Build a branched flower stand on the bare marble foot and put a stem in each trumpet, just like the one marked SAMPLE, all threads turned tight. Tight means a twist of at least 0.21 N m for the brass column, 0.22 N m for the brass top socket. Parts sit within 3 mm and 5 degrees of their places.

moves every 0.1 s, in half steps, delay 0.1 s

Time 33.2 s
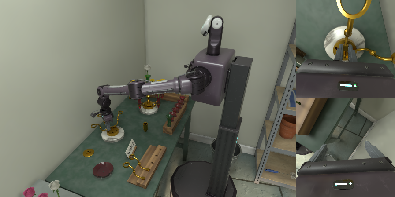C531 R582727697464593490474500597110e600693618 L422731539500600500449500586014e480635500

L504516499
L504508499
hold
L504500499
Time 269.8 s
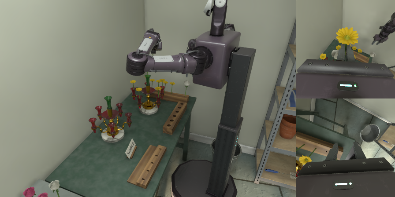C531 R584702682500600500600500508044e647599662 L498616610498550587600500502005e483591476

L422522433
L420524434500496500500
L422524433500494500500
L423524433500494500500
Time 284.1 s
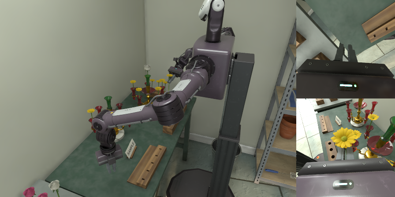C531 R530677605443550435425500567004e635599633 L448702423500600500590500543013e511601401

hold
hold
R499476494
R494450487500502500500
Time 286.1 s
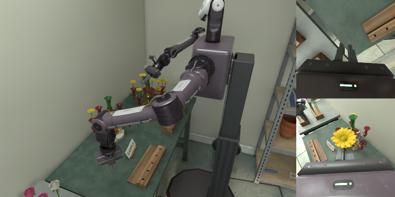C531 R476657563428550452444500583004e580602643 L448702423500600500590500543013e512601401

R405514478500512500500
R402516482500512502500
R401516489500512502500
R402516495500512500500
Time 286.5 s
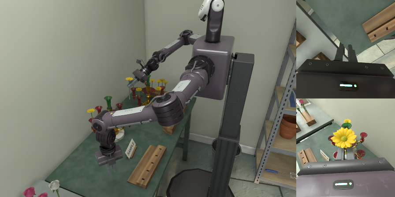C531 R457660558425550457451500587004e564604638 L448702423500600500590500543013e512601401

R401514503500512500500e425512452
R400516509500512500500e428508447
R401514515500512502500
R401516517500510502500
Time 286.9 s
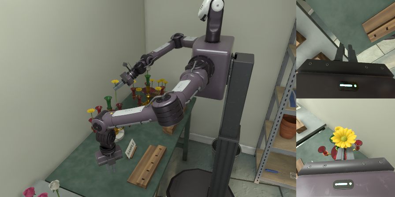C531 R431663558421550465460501592004e544607625 L448702423500600500590500543013e512601401

R402516519502510500500
R408516518502510500500
R429520514500508502500
R453528510500506502500
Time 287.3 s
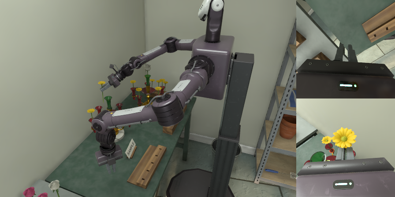C531 R410667561419550471466500594004e533611611 L448702423500600500590500543013e512601401

R477534508
R495532505
R503520504500502500500
hold
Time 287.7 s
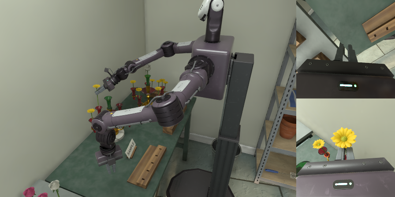C531 R405673562418550472468500595004e530614607 L448702423500600500590500543013e512601401

hold
R502498502
hold
R504500501
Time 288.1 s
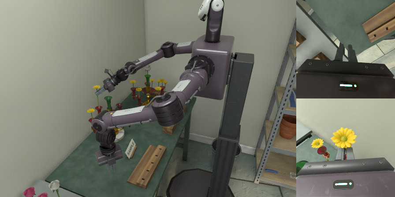C531 R404674562418550473469500595004e530615606 L448702423500600500590500543013e512601401

R504514501
R504530501502500498500
R502538502
R502540502
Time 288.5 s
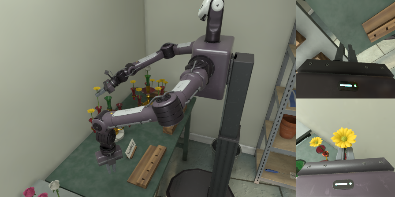C531 R404679562418551473469500595004e529617604 L448702423500600500590500543013e512601401

R504542501500500500500
R506544501
R506544501500500500500
R507544503
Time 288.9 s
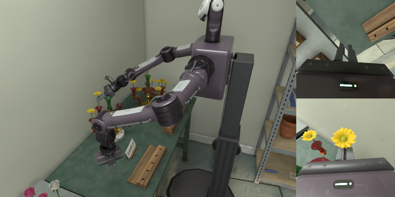C531 R404689562419552473469500595004e529623599 L448702423500600500590500543013e512601401

R504536501
R504526501
R506518501
R506514501
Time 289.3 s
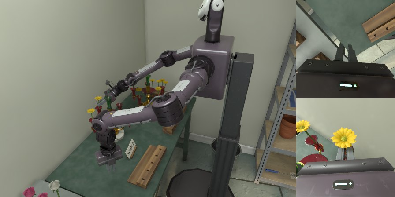C531 R404697563419552473469500595004e529627594 L448702423500600500590500543013e512601401

R506508501
hold
hold
R504498501
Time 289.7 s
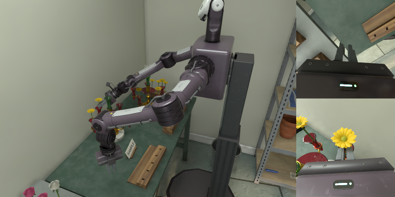C531 R405698563419551473469500595004e529628593 L448702423500600500590500543013e512601401

R504498501500500500508
hold
hold
hold
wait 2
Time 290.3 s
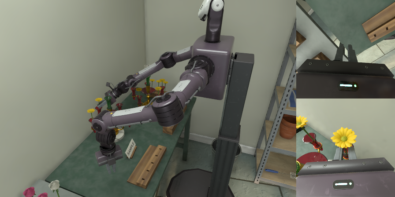C531 R405699563419552473469500595012e529628593 L448702423500600500590500543013e512601401

R509494503
R524484508
R541474513
R552468518
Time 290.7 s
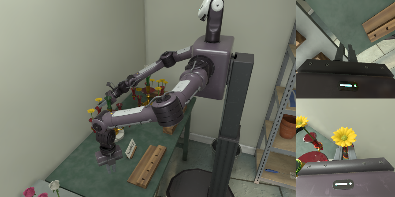C531 R406697563419552473469500595012e530627598 L448702423500600500590500543013e512601401

R558464518500500500512
R562462518
R564460515500500500487
R572452516
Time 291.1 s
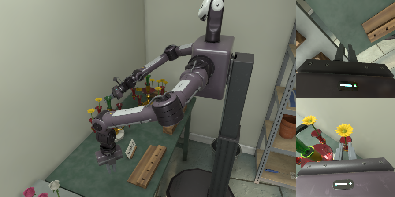C531 R420689568419552474469500595016e541620618 L448702423500600500590500543013e512601401

R582444518e552460564
R589440519
R589440519498500500500
R589440519
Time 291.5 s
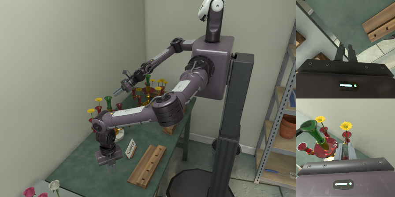C531 R436679571418552474469500595006e551613630 L448702423500600500590500543013e512601401

R588440517500500500500
R587440520
R585440522
R584440526
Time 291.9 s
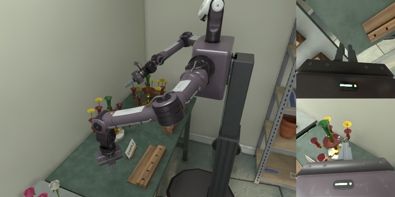C531 R457664576418551474470500595000e574605642 L448702423500600500590500543013e512601401

R582438531498502500500
R581438533
R581444537500500500500
R583470547
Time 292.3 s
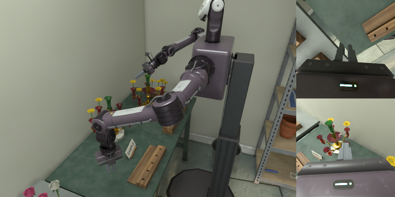C531 R475650582418551475471500596000e597600645 L448702423500600500590500543013e512601401

R584500555500500500500
R585522558
R582532563
R575536568
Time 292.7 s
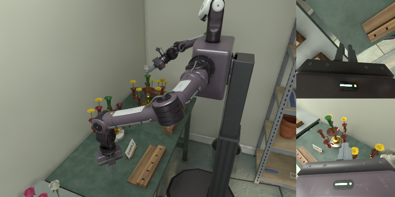C531 R494651594418551475471500596000e623600639 L448702423500600500590500543013e512602401

R569538571498502500500e582498458 Le497500505
R566538576e570500458
R564536576e554494460
R566538576500500500500e545492466
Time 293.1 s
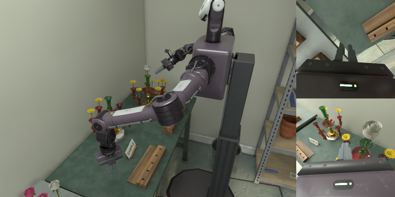C531 R507658608417550476472500596000e637599631 L448702423500600500590500543013e511602401

R564536578e536494472
R562536579500502500500
R559536581
R553538584
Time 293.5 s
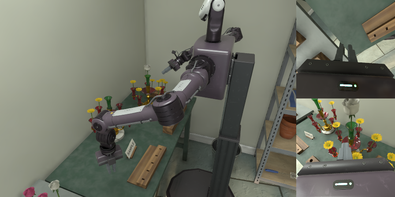C531 R521667626417550476473500596000e646598624 L448702423500600500590500543013e511601401

R547538585500502500500e495504505
R539546585
R534558579500500500524
R531568576500500500500
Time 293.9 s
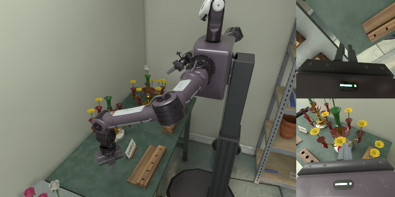C531 R531676645417550477474500596000e645598625 L448702424500600500590500543013e511601401

R527570573
R522576567500502500500
R521580563500504500500
R517578552e391524551
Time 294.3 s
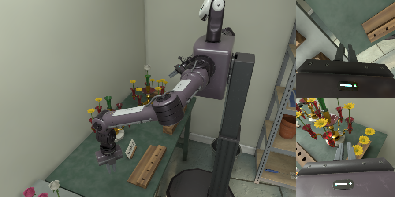C531 R537692661417550477473501596018e633601634 L448702424500600500590500543013e511601401

R513574538502502500500e379546541
R503566520502500502500e402568521
R489554506500500502500e436570503
R482542499e467558496
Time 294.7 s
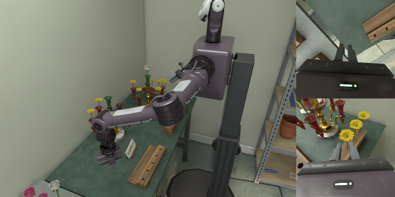C531 R539709670417551477474500596024e610610642 L448702424500600500590500543013e512602401

R477530494e483538495
R483516495500502500500e491520497
R491504497
hold
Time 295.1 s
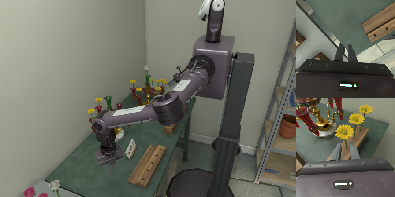C531 R535716670416550478474500597024e605619641 L448702424500600500590500543013e512601401

hold
hold
R491506497
R481512493
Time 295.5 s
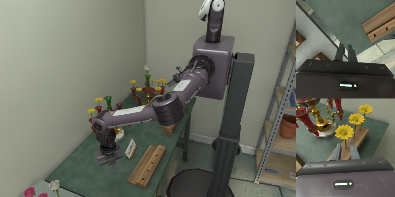C531 R534716670416550478474500597024e605619641 L448702424500600500590500543013e512601401

R474514490
R474512492
R478512492
R483510495
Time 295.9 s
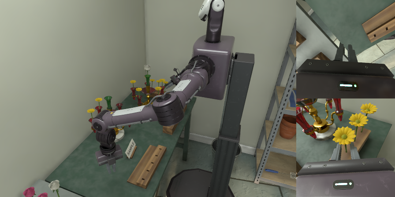C531 R528720668416550478474500597024e601622640 L448702424500600500590500543013e512601401

R491506495
hold
hold
R502498500500500500483
hold
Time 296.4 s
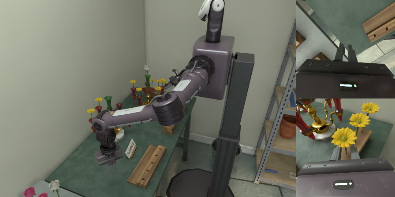C531 R527721668416550478474500597024e600623640 L448702424500600500590500543013e512601401

hold
hold
hold
hold
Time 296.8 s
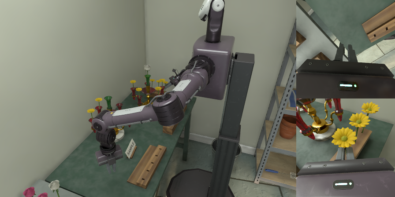C531 R527721668416550478474500597004e600623640 L448702424500600500590500543013e512601401

R502494500
R502476500
R502456500e528458511
R502446500e542446507
R502440500e547450502
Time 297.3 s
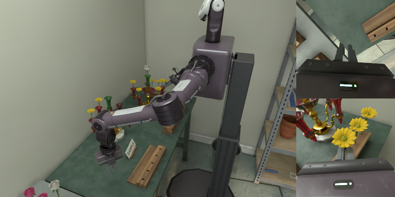C531 R526716668416550478474500597005e603618642 L448702424500600500590500543013e512602401

R498436498e543452501
R495436497
R485422496500502500500
R481408493
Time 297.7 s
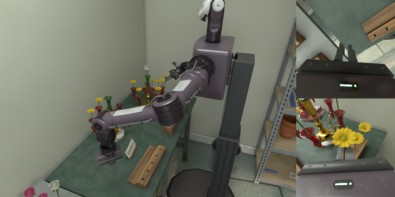C531 R525701668416550478475500597004e618604641 L448702424500600500590500543013e512602401

R474400490500502500500
R470398489
R461402486500502500500
R453408484500504500500
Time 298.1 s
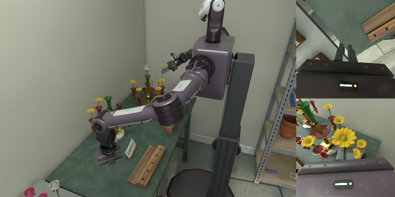C531 R520681666416550480476500597004e627600637 L448702424500600500590500543013e512602401

R446410483498506500500
R444410481498506500500
R439416478500506500500
R434424473500508500500
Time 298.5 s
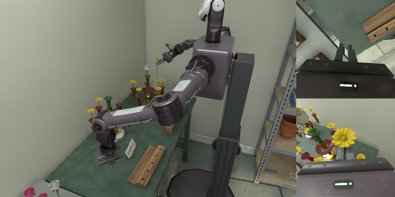C531 R506659662415550483481500598004e629599636 L448702424500600500590500543013e511602401

R425438464500508500500
R418452457500510500500
R417462451500512500500
R418462447500512502500
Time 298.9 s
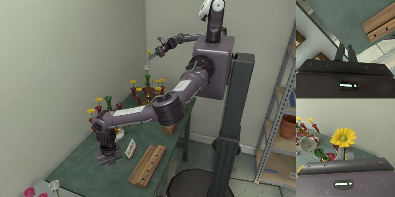C531 R489646653414550490488500599004e620599640 L448702424500600500590500543013e512602401

R419464443500510502500
R424472438500510500500e426498521
R427484431500512500500e422496517
R431494427500514500500e415496511
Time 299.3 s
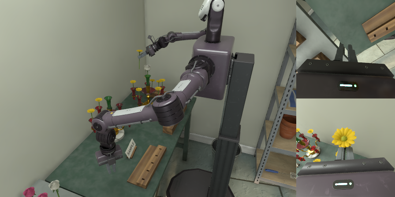C531 R470640640413550497497500600004e604599644 L448702424500600500590500543013e512601401

R436498420500514500500
R441498417500512500500
R446502412500512500500
R452508411500512502500
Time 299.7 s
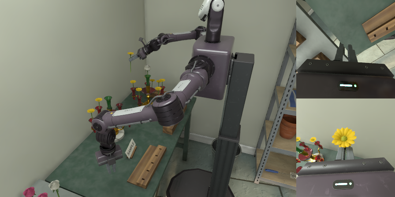C531 R457639625414550504505501600004e590599644 L448702423500600500590500543013e512601401

R462522411500510502500e412502483
R471538414500510500500e415512476
R477548415500510500500e418524471
R484556416500510500500e420524469
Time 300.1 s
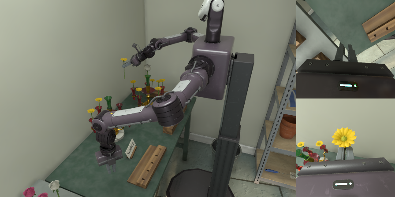C531 R446646602414550513515500599004e566602639 L448702423500600500590500543013e512601401

R486558417500508500500
R486556417500508500500
R486556417500508500500
R486554421500508500500
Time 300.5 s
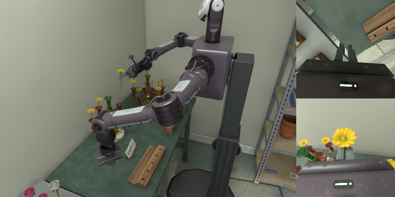C531 R442659583416550518522500598004e550609630 L448702423500600500590500543013e512601401

R490550441500506500500
R496544464500504502500
R501538484500502502500
R503532495
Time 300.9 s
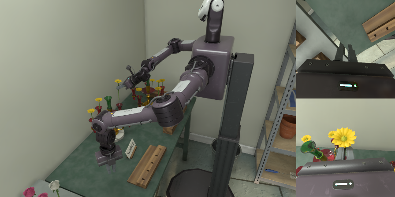C531 R440670571416550522526500597004e542614622 L448702423500600500590500543013e512601401

R502518500
hold
hold
R504498501
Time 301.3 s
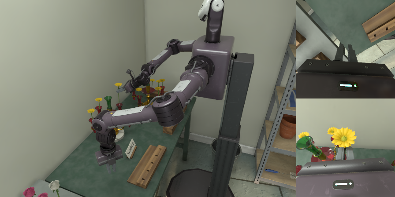C531 R440674571416550522526500597004e542614621 L448702423500600500590500543013e512601401

R504502501
R502516502500500498500
R502530502
R504538501500500498500
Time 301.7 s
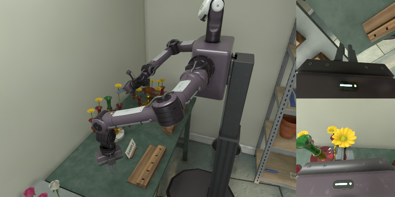C531 R440678571417551522526500597004e541615621 L448702423500600500590500543013e512601401

R502540502
R504542499
R504544499
R504546501
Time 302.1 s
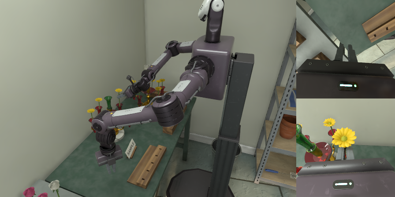C531 R440686571417551522526500597004e540617619 L448702423500600500590500543013e512601401

R504544501
R504536501
R504528501
R504520501
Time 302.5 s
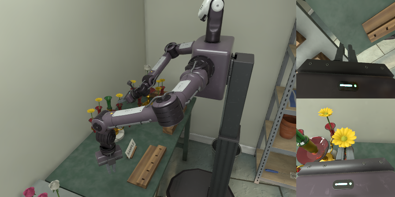C531 R440696571417551522526500597004e538619615 L448702423500600500590500543013e512601401

R504514501
R504508501
hold
hold
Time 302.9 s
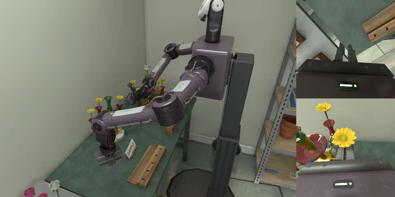C531 R440698571417551522526500597004e537620614 L448702423500600500590500543013e512601401

R502498500500500500508
hold
hold
R504498501
hold
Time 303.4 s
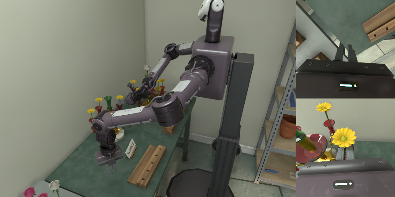C531 R440698571417551522526500597012e537620614 L448702423500600500590500543013e512601401

hold
R506496501
R522486496
R539476491
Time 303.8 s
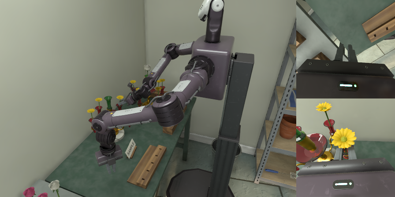C531 R442697570417551522526500597012e538620615 L448702423500600500590500543013e512601401

R551470489
R555466489500500500512
R553458501
R547448516500500500488
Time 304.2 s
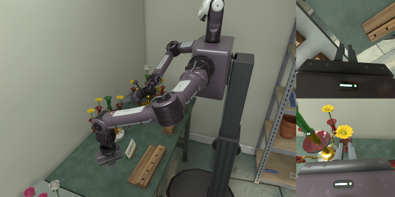C531 R453690568417551522526500597012e543616622 L448702423500600500590500543013e512601401

R543434535500498500500
R541424552500496500500
R541420560500496500500
R539420560500496500500e576464550
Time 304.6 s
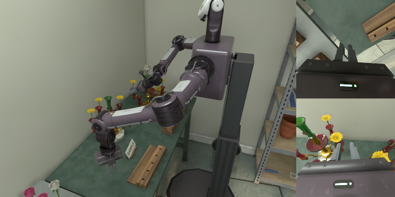C531 R462674578417552520523500597013e557609634 L448702423500600500590500543013e512601401

R538420558500496500500
R538420556500496500500
R540420558
R541420560500498500500
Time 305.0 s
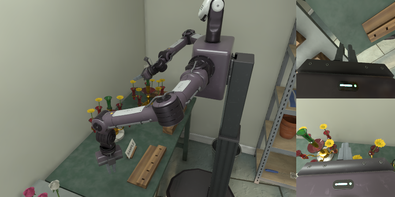C531 R469658589416551518520500598000e571603641 L448702423500600500590500543013e512602401

R541422562500496500500
R541424564500496500500
R546432567500496500500
R551446572500494498500
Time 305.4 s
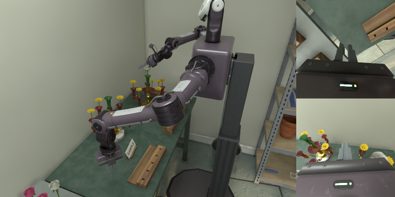C531 R480640605415551515517500599000e598597644 L448702423500600500590500543013e512602401

R554468578500494500500
R557486584500494500500
R560498587500494500500
R560502589498494500500
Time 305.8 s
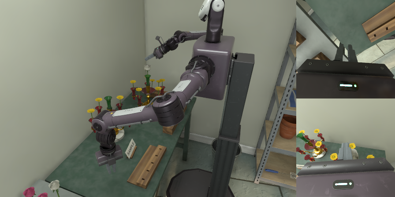C531 R492635623415552511512500599000e623599638 L448702423500600500590500543013e512602401

R559510585498494502500e580512458 Le496498503
R556524580500496502500e564510461
R546548567500496500500e544504472
R538576556500496500500e521500482
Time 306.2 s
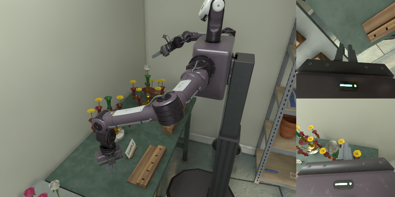C531 R504641640414551507508501600000e638601630 L448702424500600500590500543013e511602401

R533586549e510500490
R532590545500498500500
R534590543500496500500
R533590541
